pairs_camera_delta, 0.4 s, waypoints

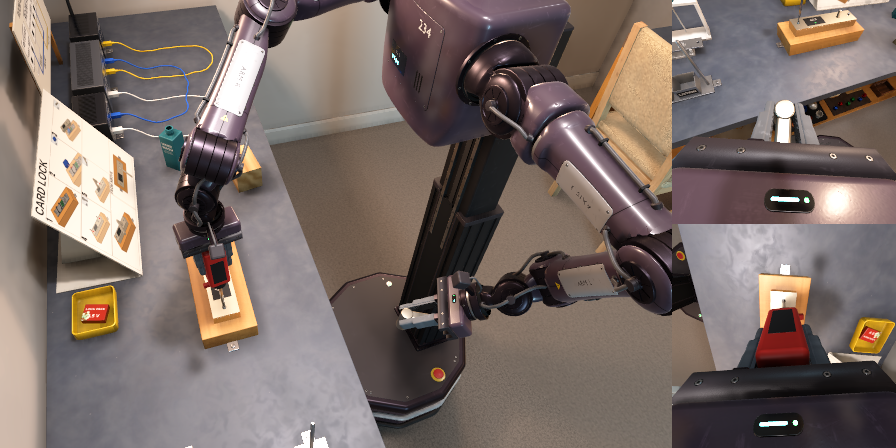R -235 76 1012, -5 64 76, -88 32 -34, 42. L 138 180 1018, -85 27 46, 10 -76 64, 23. Base. Camera 1066, 5 -64 -77

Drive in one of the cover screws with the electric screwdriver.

R: position x=+0 y=+6 z=+10 rotation rx=+0.1 ry=-0.1 rz=+0.0 grip=-10 | L: position x=-1 y=+0 z=+0 rotation rx=+0.0 ry=+0.1 rz=-0.1 grip=-23 | base forward=+0 left=+0 turn_left=+0.0
